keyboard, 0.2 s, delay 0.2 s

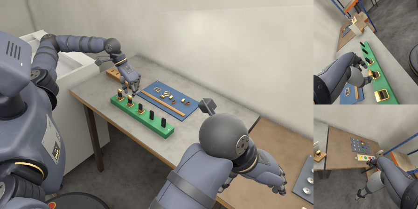R 209 469 280, 0 100 0, 98 0 22, 96, tips 15 -12 123, 21 106 124, 4 106 125, -13 107 122, -28 104 102. L -103 697 871, 0 100 0, -78 1 62, 15, tips 15 -26 124, 15 -68 125, 6 -43 73, -10 -41 62, -22 -40 57. Base. Camera 802, 2 66 75, 100 -3 0

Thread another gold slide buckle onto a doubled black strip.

L> index 0 -1 1 ring 0 0 2 little 1 0 1
